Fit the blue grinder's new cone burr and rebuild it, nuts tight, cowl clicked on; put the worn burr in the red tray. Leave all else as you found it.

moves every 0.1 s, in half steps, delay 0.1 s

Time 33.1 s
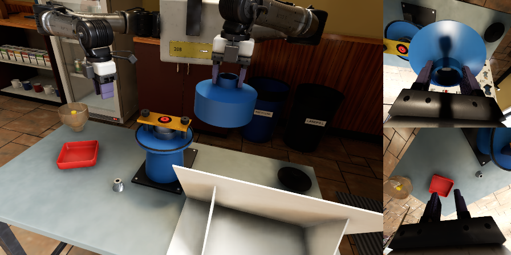C533 R442578410500600500559500419030e381534465 L532560392500600500597500474057e596526441

R609482448498562499500 L558608500
R603486452498548499500 L551614500
R591492456498536499500e583486449 L542614499
R568498468500524500500 L534618501
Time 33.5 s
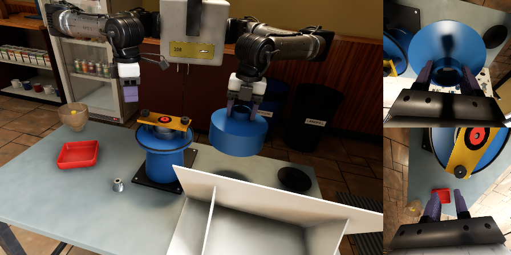C533 R464575400500600500524500403030e401531451 L543585392500600500597500474057e606539444

R545504478500514500500 L525618501e517554510
R523506488498508499500 L516612500e508548507
R510506494498504499500 L510600499e497542501
R501506498 L504576500
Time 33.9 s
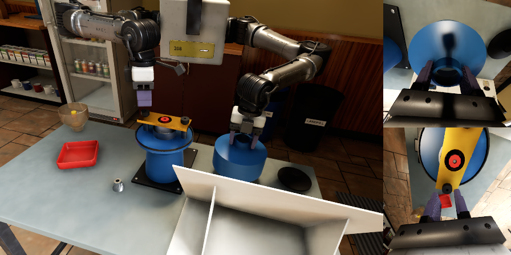C533 R471576397500600500517500401030e407531448 L547609392500600500597500474057e608550445

L502546501
L501524498
L501514498
hold
